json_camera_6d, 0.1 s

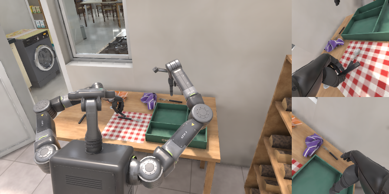R 165 -48 1246, 7 84 53, 21 -53 82, 96, tips 15 -12 123, 21 106 124, 4 106 125, -13 107 122, -28 104 102. L -174 90 1307, 7 85 53, -74 40 -54, 10, tips 15 -33 124, 22 -57 125, 4 -59 125, -12 -56 121, -28 -55 109. Base. Camera 1605, -6 -84 -53
{"right": {"position": [0.165, -0.048, 1.246], "rotation": [-0.976, -0.056, 0.209, 0.206, -0.533, 0.820], "gripper": 0.096, "thumb": [0.015, -0.012, 0.123], "index": [0.021, 0.106, 0.124], "middle": [0.004, 0.106, 0.125], "ring": [-0.013, 0.107, 0.122], "little": [-0.028, 0.104, 0.102]}, "left": {"position": [-0.174, 0.090, 1.307], "rotation": [0.667, 0.358, -0.653, -0.742, 0.396, -0.540], "gripper": 0.010, "thumb": [0.015, -0.033, 0.124], "index": [0.022, -0.057, 0.125], "middle": [0.004, -0.059, 0.125], "ring": [-0.012, -0.056, 0.121], "little": [-0.028, -0.055, 0.109]}, "base": [0.000, 0.000, 0.000]}

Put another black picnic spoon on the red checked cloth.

{"right": {"position": [0.166, -0.048, 1.247], "rotation": [-0.976, -0.056, 0.209, 0.206, -0.533, 0.821], "gripper": 0.096, "thumb": [0.015, -0.012, 0.123], "index": [0.021, 0.106, 0.124], "middle": [0.004, 0.106, 0.125], "ring": [-0.013, 0.107, 0.122], "little": [-0.028, 0.104, 0.102]}, "left": {"position": [-0.156, 0.093, 1.304], "rotation": [0.780, 0.288, -0.555, -0.622, 0.450, -0.641], "gripper": 0.000, "thumb": [0.016, -0.045, 0.121], "index": [0.021, -0.048, 0.122], "middle": [0.004, -0.056, 0.124], "ring": [-0.012, -0.056, 0.121], "little": [-0.028, -0.055, 0.109]}, "base": [0.000, 0.000, 0.000]}
